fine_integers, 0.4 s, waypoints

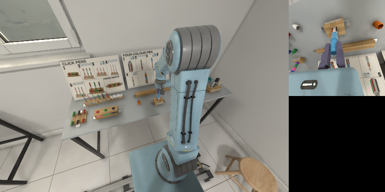R 461 -77 121, 0 -1 -100, 4 100 -1, 15. Camera 16 162 610, 65 -19 -73, -28 -96 0
46114,-7678,12136,-660,-31361,84,1465

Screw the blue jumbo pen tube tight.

46798,-8008,12138,-14199,-28005,172,0
